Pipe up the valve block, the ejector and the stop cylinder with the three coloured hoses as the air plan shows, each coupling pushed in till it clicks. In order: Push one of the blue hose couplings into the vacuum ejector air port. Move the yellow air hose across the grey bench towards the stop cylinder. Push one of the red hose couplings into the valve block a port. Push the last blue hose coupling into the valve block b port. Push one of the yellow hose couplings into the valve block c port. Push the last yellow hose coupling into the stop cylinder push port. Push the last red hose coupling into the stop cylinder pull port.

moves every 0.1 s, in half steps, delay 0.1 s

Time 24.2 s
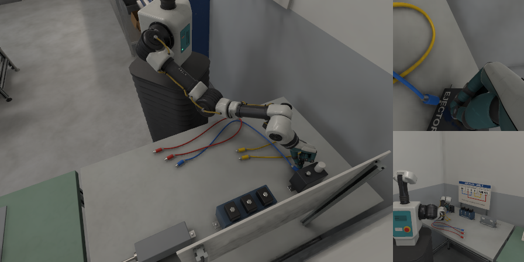C553 R600696352516587453594502535000t512542624i517550625m506544564r490541558l479541552e511668413

Rr499501499
Rr500502499
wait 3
R498496504
Rt505515493i503485493m500499502r500499502l500500501
Rt504499498i500503499m500499507r500497504l500499503
Rt503487500i498515500m500499509r500499505l500499505
Rt502487501i498515500m500499507r500499504l500499504
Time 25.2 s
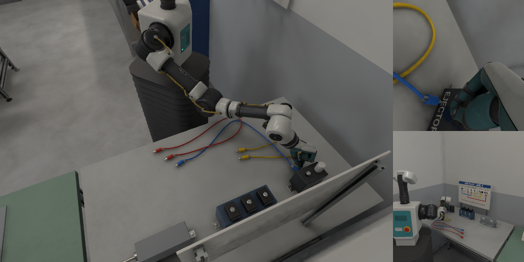C553 R600696352516587453594502535000t513541624i517551625m506544566r490541558l478541553e511668413

Rm500500504
Rr500500502l500500502
Rt500498500r500500502
Rr500500502
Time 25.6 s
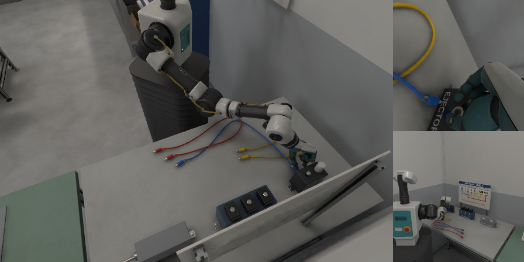C553 R600696352516587453594502535010t515529624i515565625m506543574r490541562l478540556e511668413

Rr500500502l501500501
Rr500500502
hold
Rl500499501
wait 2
R494496515498490497500t500497500i500503500
R488496527494480492500
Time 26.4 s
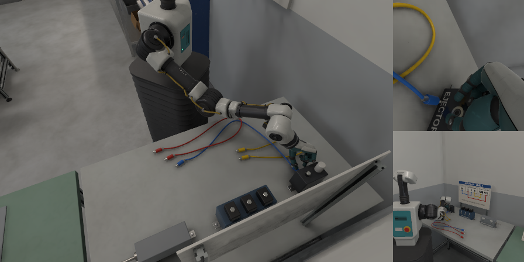C553 R600696352516587453594502535012t515528624i515565625m506544574r490541566l478539559e511668413

R479496539491468489500
R476494547489460486500
R474494548491460485500
R476494544492464486500
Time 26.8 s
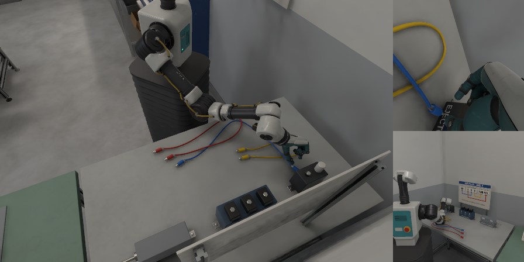C553 R597695360534581453583497556016t515525624i515568625m506544574r490541566l478539559e504677414

R481494535493470491500
R487496525495478494500
R492496516
hold
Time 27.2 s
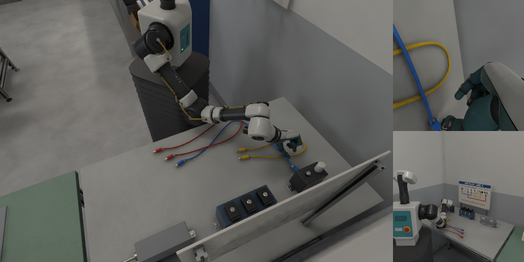C553 R594695366548577457571495570016t515525624i515568625m506544574r490541566l478539559e497683414

hold
hold
R500496503 B499497500
B496491501
B494486502
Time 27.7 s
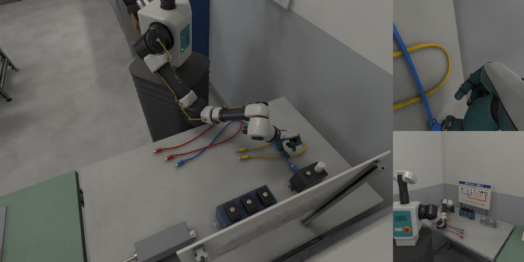C553 R594695366548577458571495570016t515525624i515568625m506544574r490541566l478539559e497684414

B495486501
B497492500
hold
hold
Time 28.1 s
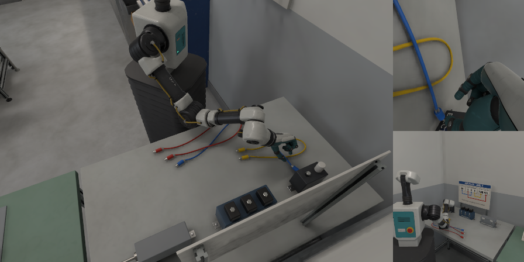C553 R588695362548577458571494571016t515525624i515568625m506544574r490541566l478539559e493684410

hold
hold
hold
hold
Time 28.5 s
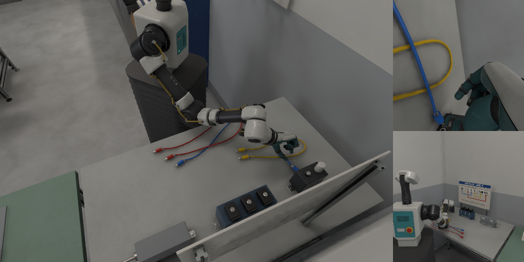C553 R590695364548577458571495571016t515525624i515568625m506544574r490541566l478539559e493683411

hold
hold
hold
hold
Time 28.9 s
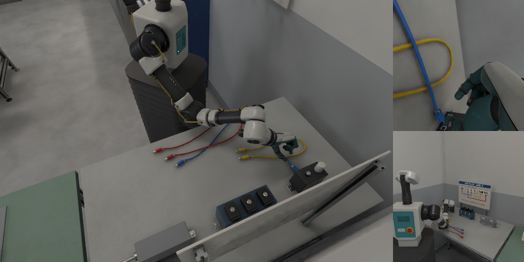C553 R590695363548577458571494571016t515525624i515568625m506544574r490541566l478539559e493684410

R516512488
R532528473500498500500
R541536465
R538536468
